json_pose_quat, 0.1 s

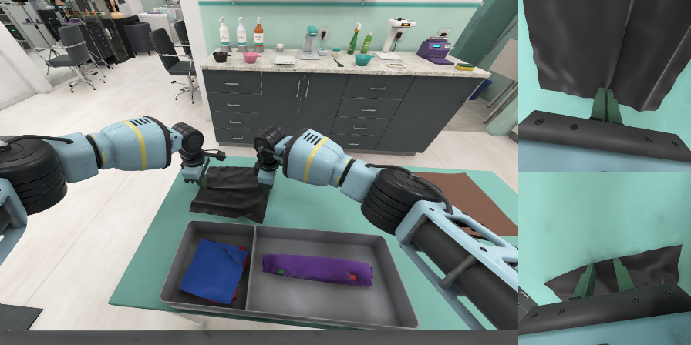R 591 -30 836, 1 0 -100, -97 23 -1, 33. L 611 201 834, 0 -1 -100, -99 12 0, 2. Base. Head 0 46. Camera 179 0 1346, 70 0 -72, 0 -100 0
{"right": {"position": [0.591, -0.030, 0.836], "rotation": [0.005, -0.622, 0.783, -0.002], "gripper": 0.033}, "left": {"position": [0.611, 0.201, 0.834], "rotation": [0.004, 0.664, -0.748, 0.003], "gripper": 0.002}, "base": [0.000, 0.000, 0.000], "head": [-0.001, 0.801]}

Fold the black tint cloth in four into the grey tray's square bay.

{"right": {"position": [0.591, -0.029, 0.834], "rotation": [0.004, -0.621, 0.784, -0.001]}, "left": {"position": [0.610, 0.201, 0.830], "rotation": [0.006, 0.664, -0.748, 0.002], "gripper": 0.003}}
